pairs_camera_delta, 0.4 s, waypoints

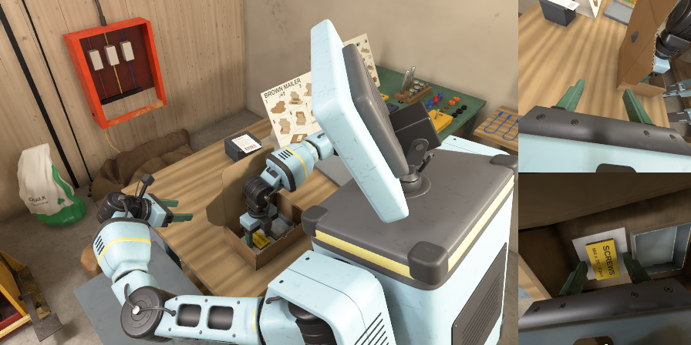R -1 211 1127, 1 77 63, 75 -43 51, 65. L -233 113 1041, 63 9 77, 67 44 -60, 70. Base. Camera 1760, -1 -77 -64

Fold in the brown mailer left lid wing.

R: position x=+0 y=-33 z=-26 | L: position x=+0 y=+0 z=+0
